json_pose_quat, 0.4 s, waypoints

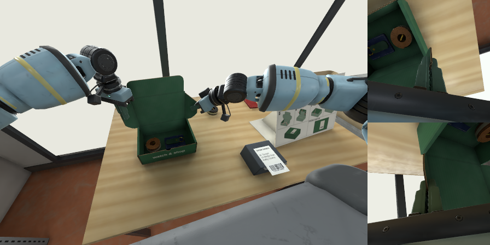R 594 -182 178, 56 44 -70, -61 79 1, 2. L 597 110 194, -3 0 -100, 60 80 -2, 2. Base. Head -15 46. Camera 185 -22 528, 67 -19 -72, -27 -96 0
{"right": {"position": [0.594, -0.182, 0.178], "rotation": [0.363, -0.294, 0.875, 0.128], "gripper": 0.002}, "left": {"position": [0.597, 0.110, 0.194], "rotation": [0.012, -0.314, -0.949, 0.005], "gripper": 0.002}, "base": [0.000, 0.000, 0.000], "head": [-0.269, 0.799]}

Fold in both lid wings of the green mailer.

{"right": {"position": [0.585, -0.162, 0.176], "rotation": [0.382, -0.116, 0.915, 0.052], "gripper": 0.000}, "left": {"position": [0.588, 0.092, 0.193], "rotation": [0.011, -0.119, -0.993, 0.003], "gripper": 0.000}}
